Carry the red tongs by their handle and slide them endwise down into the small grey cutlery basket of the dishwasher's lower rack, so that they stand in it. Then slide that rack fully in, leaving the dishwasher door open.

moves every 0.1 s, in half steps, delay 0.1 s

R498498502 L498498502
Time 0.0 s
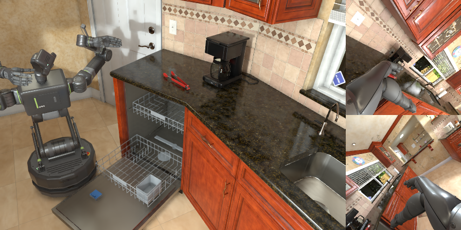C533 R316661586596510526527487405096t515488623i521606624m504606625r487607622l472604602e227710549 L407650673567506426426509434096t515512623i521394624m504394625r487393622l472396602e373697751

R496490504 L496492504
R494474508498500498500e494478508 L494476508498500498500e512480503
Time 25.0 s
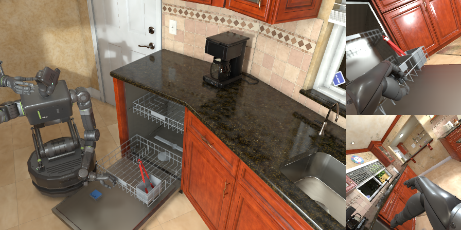C533 R316674585596510526527487405096t515488623i521606624m504606625r487607622l472604602e233720543 L398886598554584493417551478014t515468624i521439625m504438625r488438622l472436609e354823666

L524500530
L529500538502498498500
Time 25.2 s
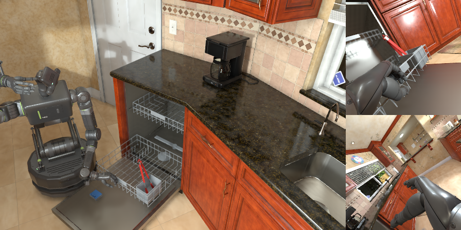C533 R316674585596510526527487405096t515488623i521606624m504606625r487607622l472604602e233720543 L399886599554584493417551479014t515468624i521439625m504438625r488439622l476441608e356823668

L540500549502498496500
L553500566502498496500l494495501
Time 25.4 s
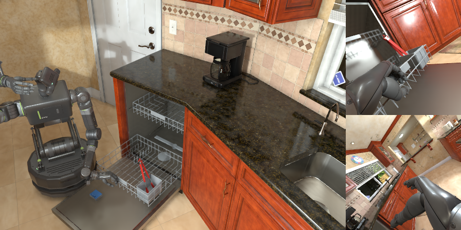C533 R316674585596510526527487405096t515488623i521606624m504606625r487607622l472604602e233720543 L402886603555583495418553479014t515468624i521439625m504438625r488440622l477441608e357823670

L562500578502496496500r499498500l494494501
L571500589504496496500r499497500l493493501e541488565
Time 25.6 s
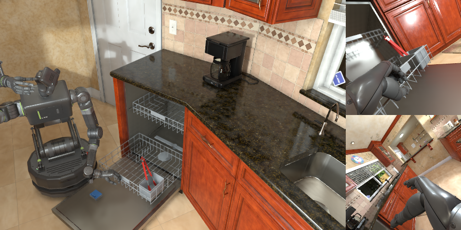C533 R316674585596510526527487405096t515488623i521606624m504606625r487607622l472604602e234720543 L407886609556583497419554478014t515468624i521439625m504438625r488441621l477441608e359823675

L575500597504496494500r499496500l492492501e545484569
R498498502 L578498601506498494500r499495501l491491501
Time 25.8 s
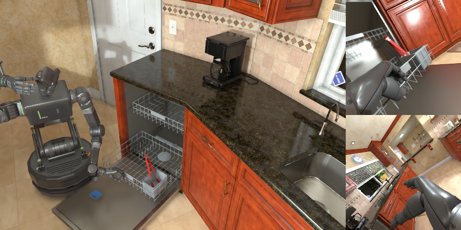C533 R316674585596510526527487405096t515488623i521606624m504606625r487607622l472604602e234720543 L414886618558581499421556477014t515468624i521439625m504438625r488441621l477441608e363822681

L578498601506498494500l491489502
L578496601506496494500r499494501l490489502
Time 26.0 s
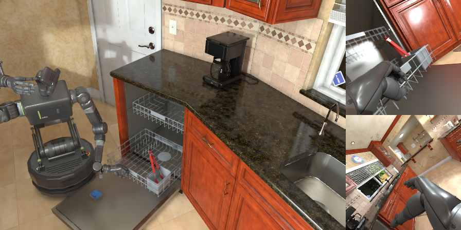C533 R316674585596510526527487405096t515488623i521606624m504606625r487607622l472604602e234720543 L421887627560580501422558478014t515468624i521439625m504438625r488440621l477440608e366820687

L580496602506496494500l490488502
L580496602506496494500l490488501e540472553
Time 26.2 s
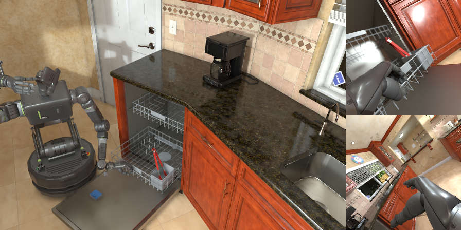C533 R316674585596510526527487405096t515488623i521606624m504606625r487607622l472604602e233720543 L428887635561579504423560478014t515468624i521439625m504438625r488440620l476439609e369818692

R500498502 L580494602505496492500r499494502l489488501e542470549
L580494602507496491500r499494502
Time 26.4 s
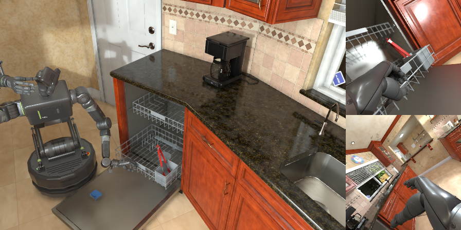C533 R316674585596510526527487405096t515488623i521606624m504606625r487607622l472604602e233720543 L435887644563577506425563477014t515468624i521439625m504438625r488439621l475437609e372816696

L580494604508496493500
L580494604508496495500l491489500
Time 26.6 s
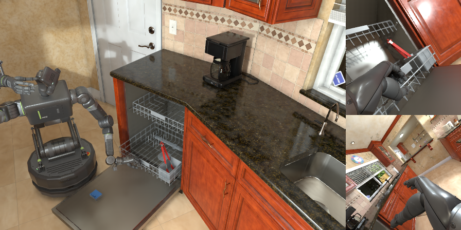C533 R316674585596510526527487405096t515488623i521606624m504606625r487607622l472604602e233720543 L442887654565576509427565478014t515468624i521439625m504438625r487438621l474436609e375814699

L578494603508496493500
L578494603510496493500e534474524
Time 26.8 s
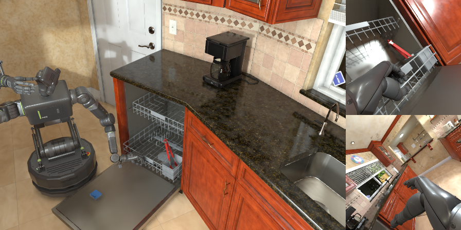C533 R316674585596510526527487405096t515488623i521606624m504606625r487607622l472604602e233720543 L449887663566574512429567478014t515468624i521439625m504438625r488438621l474436609e377812702

L578494601510496495500
L571492593508496495500r499495502l490490501
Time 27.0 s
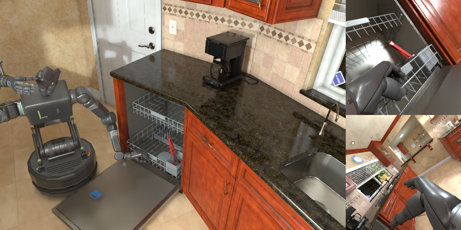C533 R316674585596510526527487405096t515488623i521606624m504606625r487607622l472604602e233720543 L456887672567573516430569479014t515468624i521439625m504438625r488438621l474436608e380810703

L560492582506496496500
L551492568506498496500l489491501
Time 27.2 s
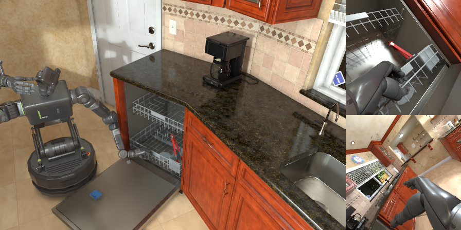C533 R316674585596510526527487405096t515488623i521606624m504606625r487607622l472604602e234720543 L461888679568572518431570480014t515468624i521439625m504438625r488438622l474436609e382809703

L540492555506498498500l491491501
L529492540504498498500
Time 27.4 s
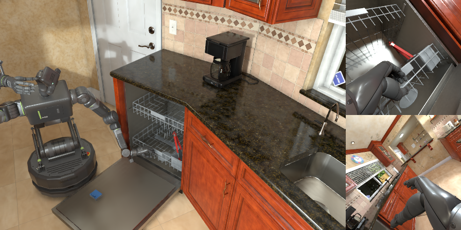C533 R316674585596510526527487405096t515488623i521606624m504606625r487607622l472604602e234720543 L465888683568571520432571480014t515468624i521439625m504438625r487438622l474436609e383809703

L520490531
L514490523r499495501
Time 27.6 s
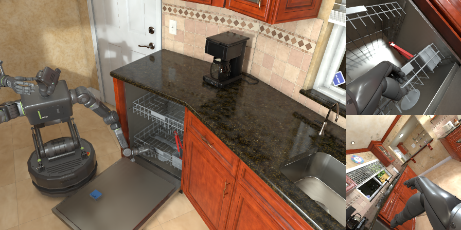C533 R316674585596510526527487405096t515488623i521606624m504606625r487607622l472604602e234720543 L466888685568570521433571480014t515468624i521439625m504438625r488438622l474436609e383809702

hold
L509492515r499495500l491491502
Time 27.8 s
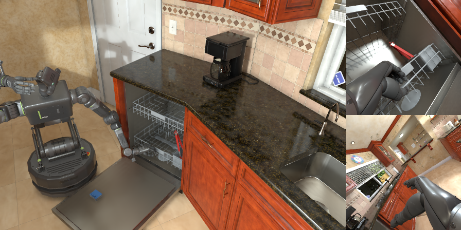C533 R316674585596510526527487405096t515488623i521606624m504606625r487607622l472604602e234720543 L467887686568570521433571480014t515468624i521439625m504438625r488438622l474436609e383808702

hold
hold
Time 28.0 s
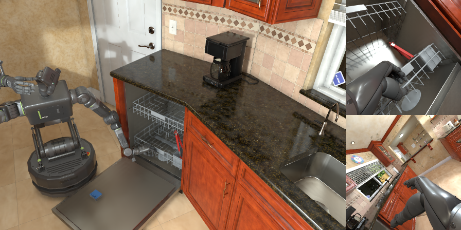C533 R316674585596510526527487405096t515488623i521606624m504606625r487607622l472604602e234720543 L467887686568570521433571480014t515468624i521439625m504438625r487438621l474436609e383808702

Lr499496501l491492501
L509492515
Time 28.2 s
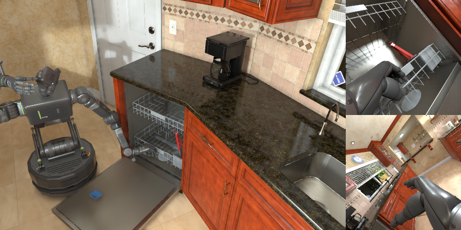C533 R316674585596510526527487405096t515488623i521606624m504606625r487607622l472604602e233720543 L467887686568570521433571480014t515468624i521439625m504438625r487438621l474436610e383808702

L511492519l492492501
L514492521
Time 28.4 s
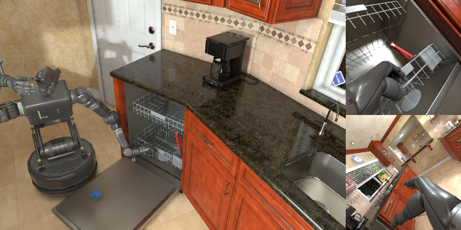C533 R316674585596510526527487405096t515488623i521606624m504606625r487607622l472604602e233720543 L467887686568570521433571480014t515468624i521439625m504438625r487438621l474436610e384808702

L514492523
L516492523
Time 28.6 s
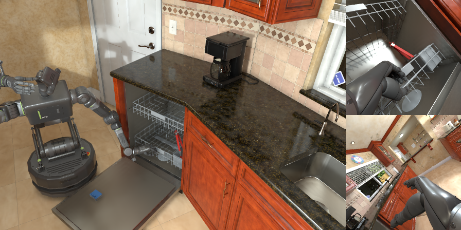C533 R316674585596510526527487405096t515488623i521606624m504606625r487607622l472604602e233720543 L468887687568570521433571480014t515468624i521439625m504438625r487438621l474436610e384808702

L516492523l492492500
L516492523
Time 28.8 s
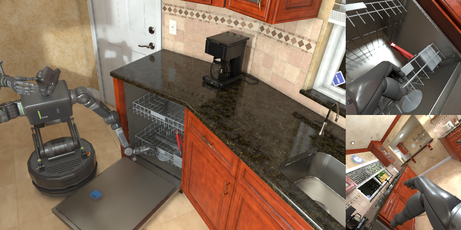C533 R316674585596510526527487405096t515488623i521606624m504606625r487607622l472604602e233720543 L468887688568570521433571480014t515468624i521439625m504438625r488438621l474436610e384808702

L516492525
L518494527r499495502
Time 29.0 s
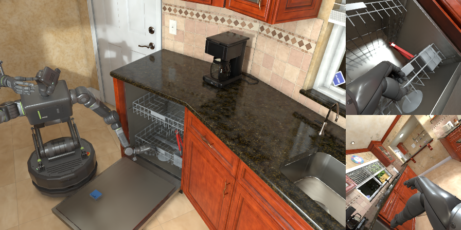C533 R316674585596510526527487405096t515488623i521606624m504606625r487607622l472604602e233720543 L469887688568570521433572480014t515468624i521439625m504438625r488440621l475438609e384808702

L500498500500500500500
L498496500r498492503
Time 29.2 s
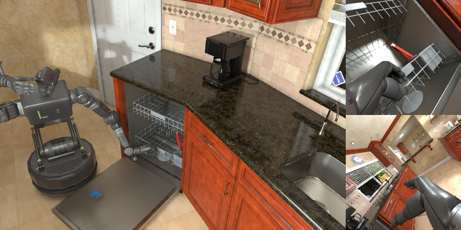C533 R316674585596510526527487405096t515488623i521606624m504606625r487607622l472604602e233720543 L469887688568569522433572480014t515468624i521439625m504438625r488439621l474436609e384808702

L500496504l492490501
L503494508r499499500l493493501
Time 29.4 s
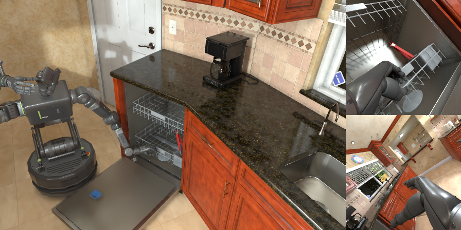C533 R317674586596510526527487405096t515488623i521606624m504606625r487607622l472604602e234720543 L468887688568570522433572480014t515468624i521439625m504438625r487436623l473434609e384809702

Ll493494501
R496498500 L505494508r500500499
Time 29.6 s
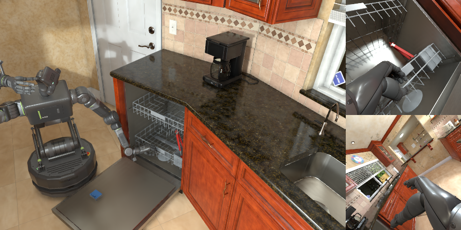C533 R316674586596510526527487405096t515488623i521606624m504606625r487607622l472604602e234720543 L468887688568570522433572480014t515468624i521439625m504438625r487436623l472434609e384809702

Lr500501500l493495501
L496492496l493495501
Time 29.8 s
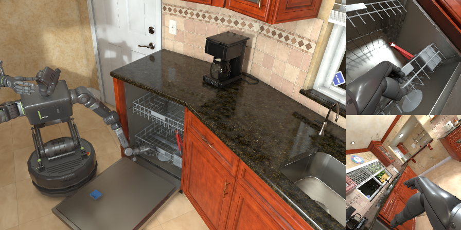C533 R316674585596510526527487405096t515488623i521606624m504606625r487607622l472604602e234720543 L468887688568570522433572480014t515468624i521439625m504438625r487436622l472434610e384808702

L483490481r501501500l493496501
L463482455r501502499
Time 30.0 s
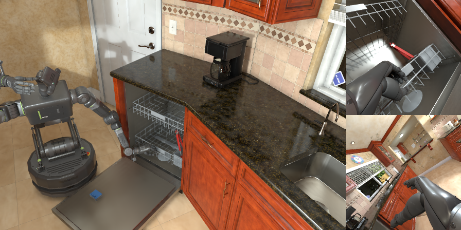C533 R317674586596510526527487405096t515488623i521606624m504606625r487607622l472604602e234720543 L467887686568570522433572480014t515468624i521439625m504438625r487437622l467430611e383808703

L445474430t500502500i500498500m500498500r501500499l500501499
L438460418t500508500i500492500m500493500r500493500l505498499e485502513
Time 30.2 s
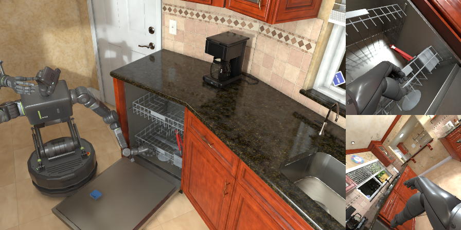C533 R317674586596510526527487405096t515488623i521606624m504606625r487607622l472604602e234720543 L462884679568570521433571480015t515468624i521439625m504438625r488438622l466431610e381809705

L438450422t500513500i500487500m500488500r500489500l506493499e489498513
L449446434r500489500
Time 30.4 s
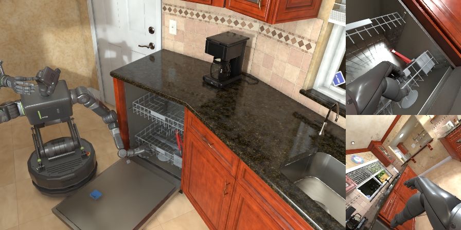C533 R316674585596510526527487405096t515488623i521606624m504606625r487607622l472604602e234720543 L455880671568570521433571480028t515475624i521432625m504432625r488431622l470428610e380809706

L460452447m500494500r500494500
L476468468l501498500
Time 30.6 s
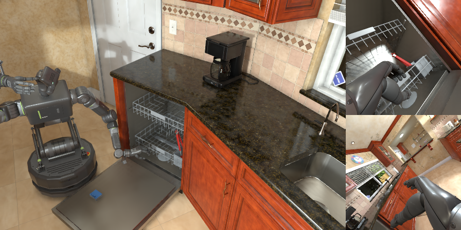C533 R316674586596510526527487405096t515488623i521606624m504606625r487607622l472604602e233720543 L451875665568570521433571480039t515480624i521426625m504426625r488426622l472424609e379808707

L489484487
hold
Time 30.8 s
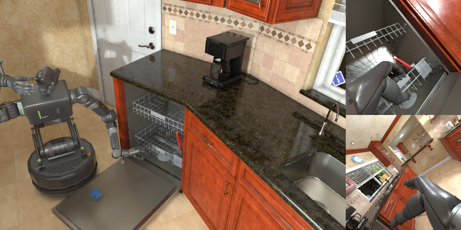C533 R316674585596510526527487405096t515488623i521606624m504606625r487607622l472604602e233720543 L450873664568570521433571481040t515481624i521426625m504426625r488425622l473423609e379809707

hold
hold
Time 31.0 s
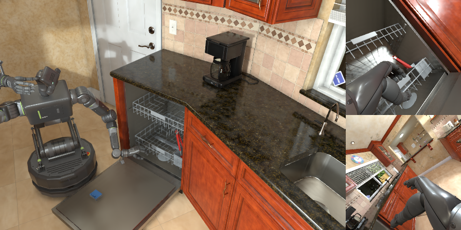C533 R316674585596510526527487405096t515488623i521606624m504606625r487607622l472604602e233720543 L450873664568570521433571480040t515481624i521426625m504426625r488425622l473423609e379809707

hold
hold
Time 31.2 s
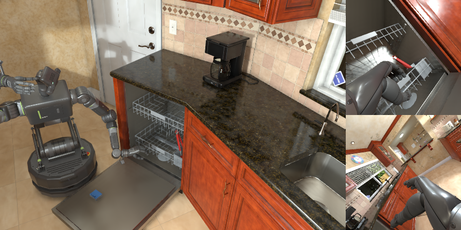C533 R316674585596510526527487405096t515488623i521606624m504606625r487607622l472604602e233720543 L450873664568570521433571480040t515481624i521426625m504426625r488425622l473423609e379809707

L500500500
hold
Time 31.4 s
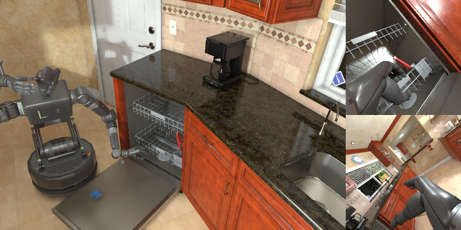C533 R316674586596510526527487405096t515488623i521606624m504606625r487607622l472604602e233720543 L450873664568570521433572481040t515481624i521426625m504426625r488425622l473423609e379809707

hold
hold
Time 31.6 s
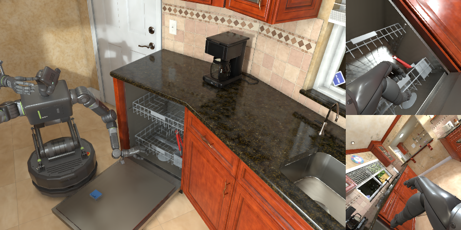C533 R316674586596510526527487405096t515488623i521606624m504606625r487607622l472604602e234720543 L450873664568570521433572481040t515481624i521426625m504426625r488425622l473423609e379809707

L498496500
hold
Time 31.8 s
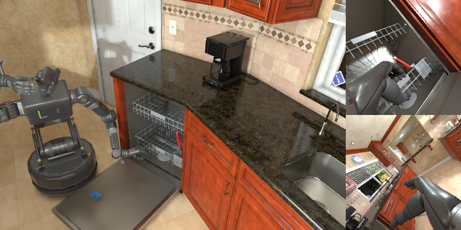C533 R316674586596510526527487405096t515488623i521606624m504606625r487607622l472604602e234720543 L450873664568570521433571480040t515481624i521426625m504426625r488425622l473423609e379809707

hold
hold
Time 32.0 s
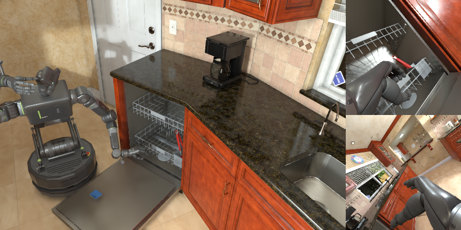C533 R316674586596510526527487405096t515488623i521606624m504606625r487607622l472604602e234720543 L450873664568570521433571480040t515481624i521426625m504426625r488425622l473423609e379809707

hold
hold
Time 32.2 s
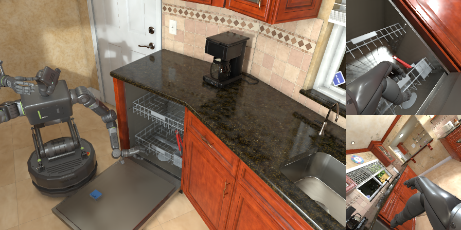C533 R316674586596510526527487405096t515488623i521606624m504606625r487607622l472604602e234720543 L450873664568570521433571480040t515481624i521426625m504426625r488425622l473423609e379809707

hold
hold
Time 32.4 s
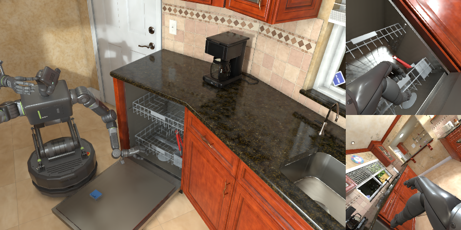C533 R316674586596510526527487405096t515488623i521606624m504606625r487607622l472604602e234720543 L450873664568570521433571480040t515481624i521426625m504426625r488425622l473423609e379809707

hold
hold
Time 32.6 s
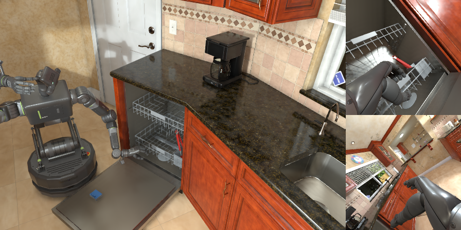C533 R316674586596510526527487405096t515488623i521606624m504606625r487607622l472604602e234720543 L450873664568570521433571480040t515481624i521426625m504426625r488425622l473423609e379809707

hold
hold
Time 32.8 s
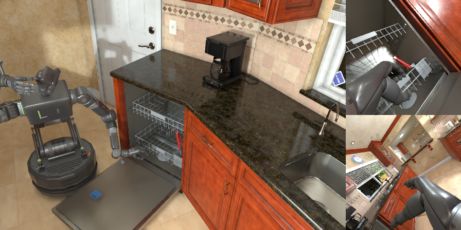C533 R316674586596510526527487405096t515488623i521606624m504606625r487607622l472604602e234720543 L450873664568570521433571480040t515481624i521426625m504426625r488425622l473423609e379809707

done
